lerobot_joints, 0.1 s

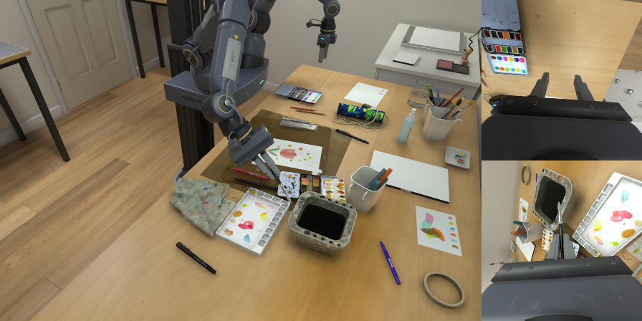R joints 11 42 -57 89 -97 -56 -48, 512 -527 891, 66 12 -74, -60 -51 -62, 7. L joints -10 20 -41 118 -8 37 -22, 348 365 872, 0 0 -100, -2 100 0, 50. Torso joints 487. Base. Camera 745 -1110 1438, -39 67 -63, 87 50 1
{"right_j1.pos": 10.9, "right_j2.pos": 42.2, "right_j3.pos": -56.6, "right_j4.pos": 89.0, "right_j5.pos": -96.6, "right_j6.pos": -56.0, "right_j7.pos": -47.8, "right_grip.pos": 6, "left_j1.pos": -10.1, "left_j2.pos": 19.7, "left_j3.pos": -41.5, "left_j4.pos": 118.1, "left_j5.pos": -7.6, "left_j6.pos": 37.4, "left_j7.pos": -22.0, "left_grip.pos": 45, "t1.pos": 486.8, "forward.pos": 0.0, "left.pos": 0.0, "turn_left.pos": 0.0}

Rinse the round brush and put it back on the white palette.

{"right_j1.pos": 14.7, "right_j2.pos": 42.9, "right_j3.pos": -55.3, "right_j4.pos": 90.5, "right_j5.pos": -93.9, "right_j6.pos": -56.0, "right_j7.pos": -69.2, "right_grip.pos": 0, "left_j1.pos": -10.0, "left_j2.pos": 19.8, "left_j3.pos": -41.4, "left_j4.pos": 118.1, "left_j5.pos": -7.5, "left_j6.pos": 37.3, "left_j7.pos": -22.0, "left_grip.pos": 45, "t1.pos": 487.2, "forward.pos": 0.0, "left.pos": 0.0, "turn_left.pos": 0.0}
